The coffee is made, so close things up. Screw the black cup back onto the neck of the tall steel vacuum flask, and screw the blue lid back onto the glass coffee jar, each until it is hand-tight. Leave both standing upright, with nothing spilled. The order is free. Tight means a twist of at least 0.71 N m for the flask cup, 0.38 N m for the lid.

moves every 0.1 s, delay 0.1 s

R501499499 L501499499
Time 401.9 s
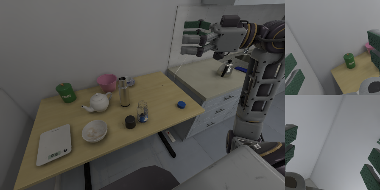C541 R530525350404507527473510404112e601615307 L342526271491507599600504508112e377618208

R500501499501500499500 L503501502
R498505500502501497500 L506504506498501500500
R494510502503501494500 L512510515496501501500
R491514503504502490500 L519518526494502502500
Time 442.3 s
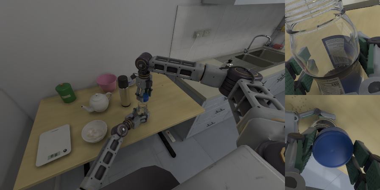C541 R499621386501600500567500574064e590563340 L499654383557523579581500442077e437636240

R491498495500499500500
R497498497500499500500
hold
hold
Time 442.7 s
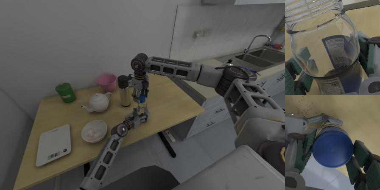C541 R495621385500600500565500576064e586564342 L499654383557523579581500442077e437636240

R503501496
R506504494
R508507492
R508509492
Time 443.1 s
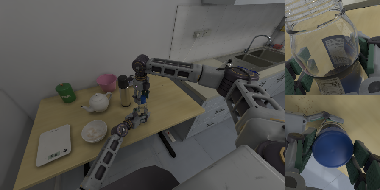C541 R497622383500600500565499576064e588564341 L499654383557523579581500442077e437636240

R504509494
R501508497
R500506498
R500505499
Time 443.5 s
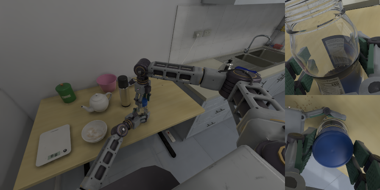C541 R499627382501600500565500576064e590565340 L499654383557523579581500442077e437636240

hold
hold
R499498498
hold
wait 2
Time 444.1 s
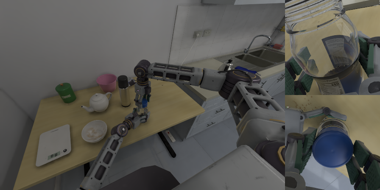C541 R499628382501600500565500576064e590566340 L499654383557523579581500442077e437636240

R500504499
R500509499
R500509498
R499505498500502500500
R499502498500512500500
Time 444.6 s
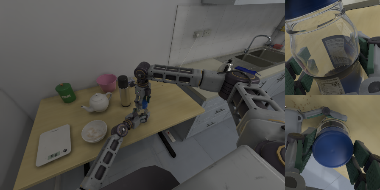C541 R499631382501600500565500576064e590567340 L499654383557523579581500442077e437636240

R500500499500523501500
R500500498500533501500
R500500498500539500500e498500501
R499500499500542500500
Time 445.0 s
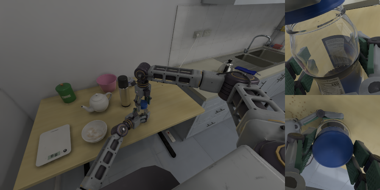C541 R499632382500600500584500554064e590568340 L499654383557523579581500442077e437636241

R500500499500542501500
R500500499500542501500
R500500499501542501500
R500500499501542500500
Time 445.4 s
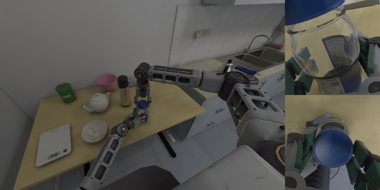C541 R499632382500600500600500497064e590568340 L499654383557523579581500442077e437636241

R500500499500543500500
R501500499500543501500
R501500499501542500500
R501500498501542500500e500499500
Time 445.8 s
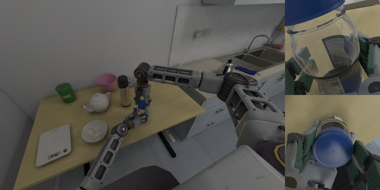C541 R499632382500600499580499440064e590569340 L499654383557523579581500442077e437636241

R501500499500542500500
R501500499500543500500
R501500499500543500500
R501500498501542500500
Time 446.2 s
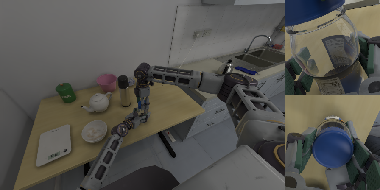C541 R498632382500600499531499405064e590570340 L499654383557523579581501442077e437636241

R501500498501542500500
R501500498500542500500
R501500498500542500500
R501500498500542500500
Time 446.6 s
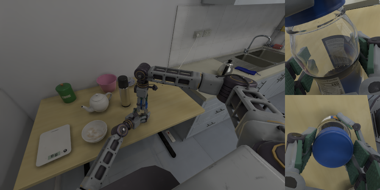C541 R498632382500600500471500404064e590571339 L499654383557523579581501442077e437636241

R501500498500542500500
R501500498500543500500
R500499497500543500500
R500499497500542499500
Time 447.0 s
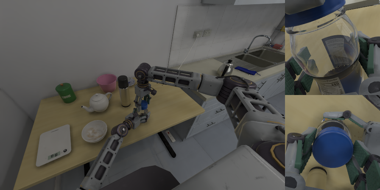C541 R499633382499600500421500439064e590572339 L499654383557523579581501442077e437636241

R500499497500542500500
R500499498500542500500
R500499497500542500500
R500499497500542500500
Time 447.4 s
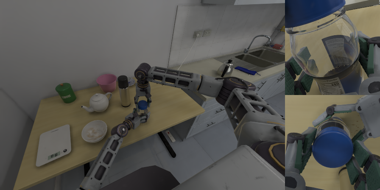C541 R499633382500600500400500495064e590574339 L499654383557522579581501442077e437636240

R500499497500540500500
R500499498500536500500
R500499498500529500500
R499499498500521500500
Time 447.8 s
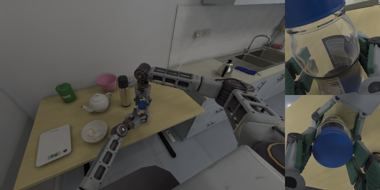C541 R499633382500600500413500549064e589575338 L499654383558522579581501441077e436636241

R499499498500513500500
hold
hold
R500499498500502500528 L499498499500497500532
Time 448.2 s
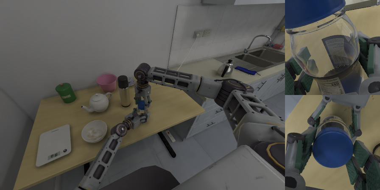C541 R499633382501600500423500564064e589576338 L499654383558522578580500440077e435636241

hold
hold
hold
hold
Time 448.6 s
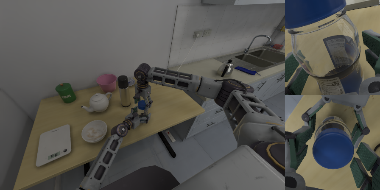C541 R499633382501600500424501565088e589576338 L499654383557522579581500442107e437636240

L500498499500500500500
R499497499 L499498498
R499493498 L497496495
R499486498 L493494490
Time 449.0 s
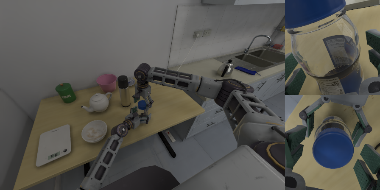C541 R499633382501600500424501565092e589576338 L499654383557523579581500442109e437636240

R500475498 L487490481
R500465498501500501508 L480486473
R502457491507500503500 L474481465
R504454484514500505517 L470479462502500501500
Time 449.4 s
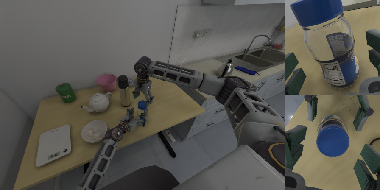C541 R499622382499600501424498565095e590573339 L492650374556523579582500442109e434639232

R507463479518500507500 L470480467505499504500
R507476478519500508505 L473482476507499507504
R505487482515500506500 L478487487508499508500
R503493489509500504500 L484492495506499506500
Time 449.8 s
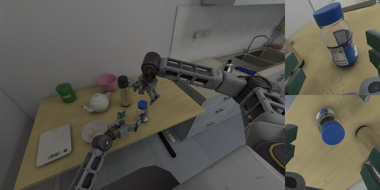C541 R502608374489596527426474561112e602568334 L480643362553521582582510444111e426642219

R500497496504500502500 L492496499
L497497499502500501500
R499498498 L500498498501500500500
L500498498
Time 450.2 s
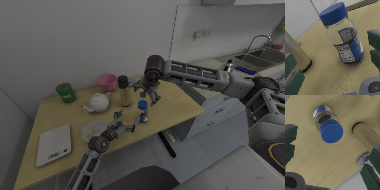C541 R502608373487594533426468560112e607568330 L478642362552520583582516445112e423641216

hold
hold
hold
hold
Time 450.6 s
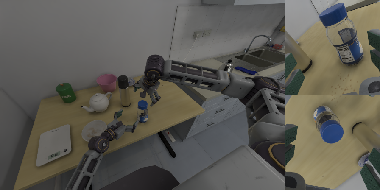C541 R502607372487594533426469560112e606567331 L478641362552520583582516445112e423641216

hold
hold
hold
hold
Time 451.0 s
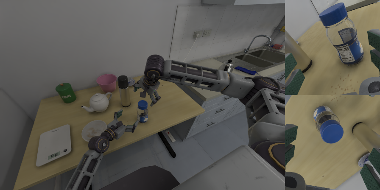C541 R502607372487594533426469560112e606568331 L478641362552520583582516445112e423641216

hold
hold
hold
hold
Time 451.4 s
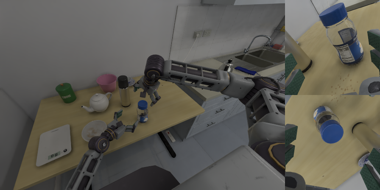C541 R502607372487594533426469560112e606568331 L478641362552520583582516445112e423641216

done
